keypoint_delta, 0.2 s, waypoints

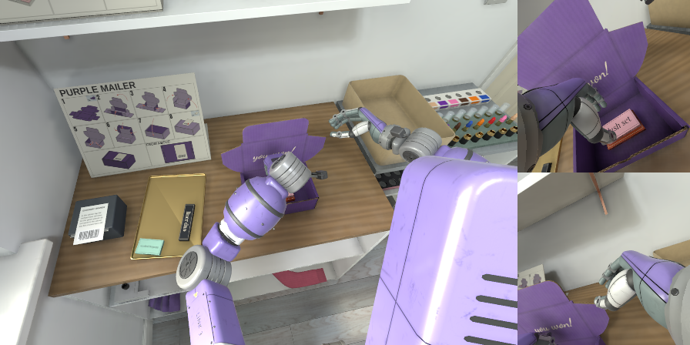R 220 532 530, -84 52 17, 9 -17 98, 26, tips 15 27 125, 21 67 126, 4 68 125, -13 67 121. L 61 647 422, 0 100 0, 20 0 -98, 52, tips 15 -13 125, 21 -80 125, 4 -80 126, -12 -81 122. Base. Camera 1548, 0 82 57, 100 0 0

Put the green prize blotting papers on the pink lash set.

R500500500500499504499501495t500500500r500500500 L460480486498500493502500503t500500500i500500500m500500500r500499500 B500500500
